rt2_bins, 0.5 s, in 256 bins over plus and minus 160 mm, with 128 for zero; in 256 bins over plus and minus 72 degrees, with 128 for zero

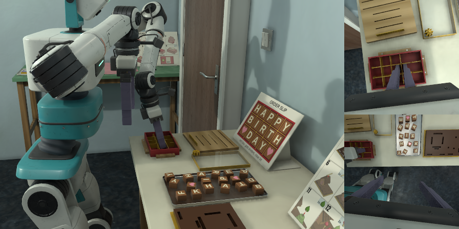R 260 -260 245, 0 0 -100, 0 -100 0, 128. L 361 27 19, 24 4 -97, 16 -99 0, 14. Base. Camera 335 -1200 562, 5 94 -33, 100 -5 2

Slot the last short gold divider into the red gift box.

0 128 128 128 128 128 128 0 128 128 150 127 134 127 228 128 128 128
